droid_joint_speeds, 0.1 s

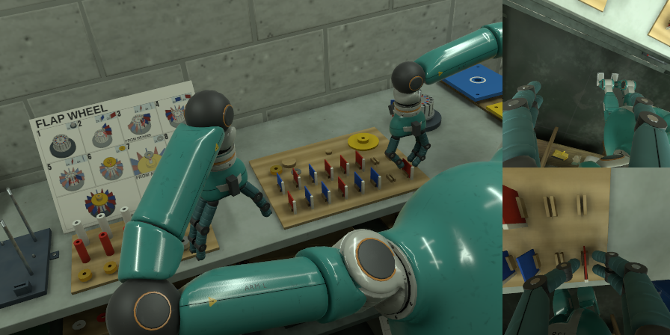R joints 139 88 -99 134 -72 82 -1, 376 -231 50, -1 -6 -100, -32 -95 6, 17, tips 0 -18 146, 12 17 147, -12 17 147. L joints 150 109 -79 127 -51 111 -32, 311 319 208, 0 0 -100, 0 -100 0, 126, tips 0 75 145, 12 -74 147, -12 -74 147. Torso joints 365. Base. Camera -270 594 777, 71 -41 -57, -57 -81 -13

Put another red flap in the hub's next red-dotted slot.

[-0.02, 0.00, -0.01, 0.01, -0.02, -0.02, 0.00, 0.93, 0.000, 0.025, 0.000, 0.000, -0.026, 0.000, 0.000, -0.025, 0.000, 0.00, 0.00, 0.00, 0.00, 0.00, 0.00, 0.00, 0.00, 0.000, 0.000, 0.000, 0.000, 0.000, 0.000, 0.000, 0.000, 0.000, 0.000, 0.000, 0.000, 0.00]
